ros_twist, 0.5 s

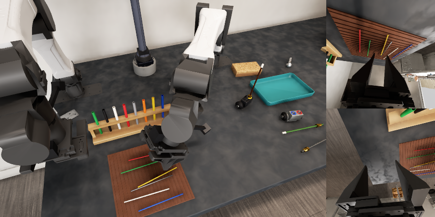R 397 -294 121, 0 -2 -100, 1 100 -2, 75. L 488 -70 52, 11 -56 -82, 99 12 5, 30. Camera 736 -145 540, -65 20 -73, 31 95 -2

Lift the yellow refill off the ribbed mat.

right_twist: {linear: {x: 0.000, y: 0.000, z: 0.000}, angular: {x: 0.00, y: 0.00, z: 0.00}}
right_gripper: {position: 0.075}
left_twist: {linear: {x: 0.011, y: 0.030, z: -0.048}, angular: {x: 0.08, y: 0.08, z: 0.08}}
left_gripper: {position: 0.014}
